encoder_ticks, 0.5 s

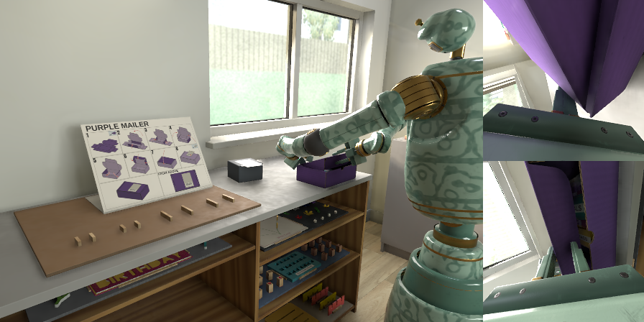R joints 82 13 -111 113 41 -114 57, 498 1 115, 89 7 -46, -46 -3 -89, 29. L joints 65 22 -66 53 128 -54 9, 642 55 68, 25 -81 -53, 24 59 -77, 0. Torso joints 307. Base. Camera -396 1175 440, 79 -57 -23, -59 -81 1
2976,2193,782,3328,2518,754,2696,29,2788,2293,1301,2654,3507,1429,2145,0,307,0,0,2048

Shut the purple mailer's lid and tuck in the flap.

2999,2202,828,3321,2640,820,2621,28,2787,2292,1301,2653,3508,1428,2144,0,307,0,0,2048
